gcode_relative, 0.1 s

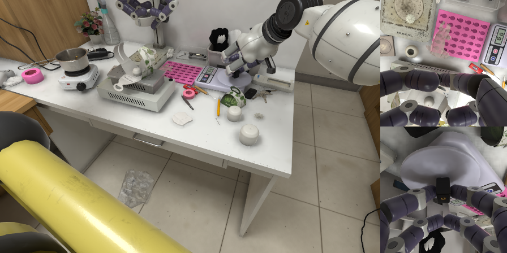R 914 298 839, 32 56 -76, -87 50 0, 19, tips 29 -22 234, 29 22 233, -29 11 230, -29 -11 230. L 759 580 999, 11 1 -99, 38 -93 3, 0, tips 0 0 235, 29 -18 173, -29 -18 173, -29 18 173. Camera 152 43 1258, 60 37 -71, 53 -85 0

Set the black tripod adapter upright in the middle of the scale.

T1 G91 G1 X-0.2 Y0.4 Z-2.6 A0.0 B0.0 C0.0 S3.8
